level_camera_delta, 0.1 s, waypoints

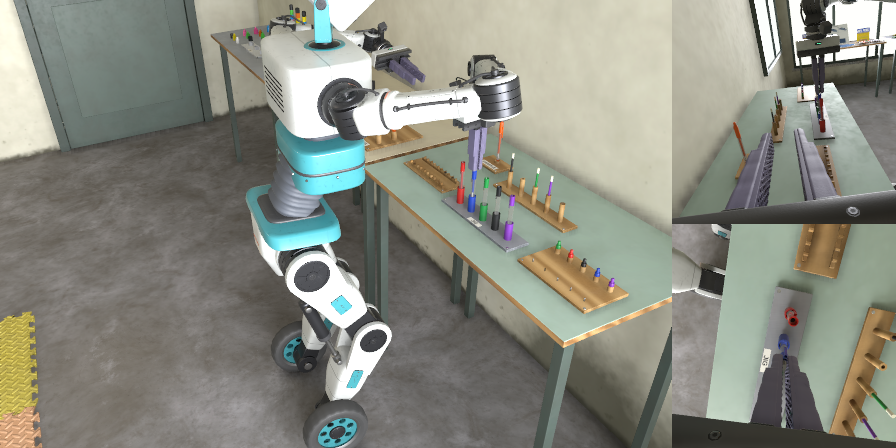R 333 741 1424, 1 100 0, 88 0 48, 5. L 225 648 1840, 51 24 -83, -85 0 -52, 26. Base. Camera 890, -2 54 84, 100 4 0

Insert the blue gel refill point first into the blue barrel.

R500499500500500500515 L499500501499499501500 B500500500
